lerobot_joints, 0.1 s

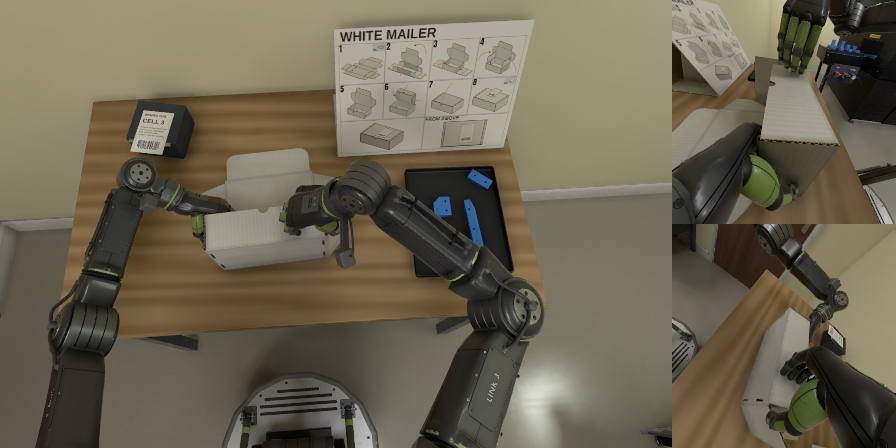R joints 75 37 -60 97 89 -83 -25, 486 -107 175, 5 -13 -99, 19 98 -12, 54, tips 15 12 125, 20 81 125, 4 82 125, -12 82 121, -28 84 109. L joints 62 15 -43 43 96 -100 -35, 505 91 66, -65 -19 -73, -32 95 4, 40, tips 14 -19 124, 20 -74 125, 4 -74 124, -13 -77 122, -28 -79 109. Torso joints 426. Base. Camera 207 -127 938, 35 -3 -93, -7 -100 0
{"right_j1.pos": 75.4, "right_j2.pos": 37.3, "right_j3.pos": -60.2, "right_j4.pos": 96.9, "right_j5.pos": 89.2, "right_j6.pos": -82.7, "right_j7.pos": -25.0, "right_grip.pos": 57, "right_thumb_x.pos": 15.0, "right_thumb_y.pos": 12.2, "right_thumb_z.pos": 124.7, "right_index_x.pos": 20.5, "right_index_y.pos": 81.3, "right_index_z.pos": 125.3, "right_middle_x.pos": 3.9, "right_middle_y.pos": 82.1, "right_middle_z.pos": 125.3, "right_ring_x.pos": -12.5, "right_ring_y.pos": 82.5, "right_ring_z.pos": 121.3, "right_little_x.pos": -27.5, "right_little_y.pos": 84.3, "right_little_z.pos": 109.4, "left_j1.pos": 62.1, "left_j2.pos": 15.4, "left_j3.pos": -42.6, "left_j4.pos": 42.8, "left_j5.pos": 96.2, "left_j6.pos": -99.7, "left_j7.pos": -34.6, "left_grip.pos": 41, "left_thumb_x.pos": 14.2, "left_thumb_y.pos": -19.3, "left_thumb_z.pos": 123.9, "left_index_x.pos": 20.2, "left_index_y.pos": -73.5, "left_index_z.pos": 124.7, "left_middle_x.pos": 4.0, "left_middle_y.pos": -74.1, "left_middle_z.pos": 124.0, "left_ring_x.pos": -12.6, "left_ring_y.pos": -76.6, "left_ring_z.pos": 121.7, "left_little_x.pos": -27.5, "left_little_y.pos": -79.0, "left_little_z.pos": 109.3, "t1.pos": 425.6, "forward.pos": 0.0, "left.pos": 0.0, "turn_left.pos": 0.0}

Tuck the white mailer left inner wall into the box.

{"right_j1.pos": 74.9, "right_j2.pos": 36.8, "right_j3.pos": -61.6, "right_j4.pos": 96.5, "right_j5.pos": 87.9, "right_j6.pos": -83.0, "right_j7.pos": -24.9, "right_grip.pos": 66, "right_thumb_x.pos": 15.4, "right_thumb_y.pos": 11.7, "right_thumb_z.pos": 124.9, "right_index_x.pos": 21.9, "right_index_y.pos": 97.9, "right_index_z.pos": 124.6, "right_middle_x.pos": 3.9, "right_middle_y.pos": 81.9, "right_middle_z.pos": 125.1, "right_ring_x.pos": -12.3, "right_ring_y.pos": 83.0, "right_ring_z.pos": 121.6, "right_little_x.pos": -27.4, "right_little_y.pos": 84.6, "right_little_z.pos": 109.6, "left_j1.pos": 62.2, "left_j2.pos": 15.4, "left_j3.pos": -42.6, "left_j4.pos": 42.7, "left_j5.pos": 96.3, "left_j6.pos": -99.7, "left_j7.pos": -34.7, "left_grip.pos": 0, "left_thumb_x.pos": 20.2, "left_thumb_y.pos": -54.3, "left_thumb_z.pos": 112.9, "left_index_x.pos": 20.3, "left_index_y.pos": -58.6, "left_index_z.pos": 121.7, "left_middle_x.pos": 4.0, "left_middle_y.pos": -65.1, "left_middle_z.pos": 123.0, "left_ring_x.pos": -12.6, "left_ring_y.pos": -70.6, "left_ring_z.pos": 121.7, "left_little_x.pos": -27.5, "left_little_y.pos": -72.0, "left_little_z.pos": 109.3, "t1.pos": 425.2, "forward.pos": 0.0, "left.pos": 0.1, "turn_left.pos": 0.0}
